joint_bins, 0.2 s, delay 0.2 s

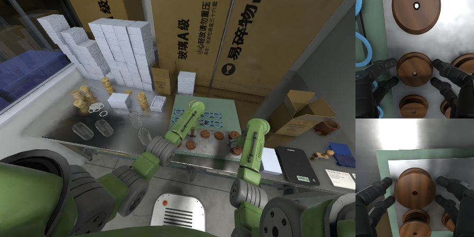R joints 19 -17 64 56 46 -129 -62, 467 -328 804, 1 0 -100, 1 100 0, 73, tips 19 -45 146, 18 44 147, -18 44 146, -18 -44 146. L joints -26 22 40 31 37 -114 63, 564 -34 793, 0 0 -100, -100 0 0, 58, tips 18 37 146, 18 -37 146, -18 -37 146, -18 37 146. Torso joints 684. Base. Camera 108 8 1523, 61 8 -79, 13 -99 0

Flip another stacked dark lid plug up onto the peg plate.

128 128 128 128 128 128 128 86 128 133 128 128 123 128 128 123 128 128 133 128 128 128 128 128 128 128 128 118 128 128 128 128 128 128 128 128 128 128 128 128 128 128 128 128
